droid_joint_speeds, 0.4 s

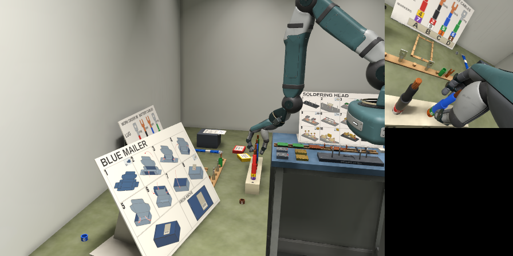R joints 22 42 138 -40 8, 450 -137 930, 7 6 -100, 88 -47 3, 29, tips 15 25 125, 24 69 125, 6 68 125. Torso joints 778. Base. Camera 404 1140 1339, 23 -94 -25, -97 -24 0

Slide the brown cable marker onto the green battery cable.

[-0.03, -0.82, 0.19, 0.64, 0.02, 0.70, 0.000, 0.000, 0.000, 0.000, 0.000, 0.000, 0.000, 0.000, 0.000, 0.000, 0.000, 0.000, 0.000]
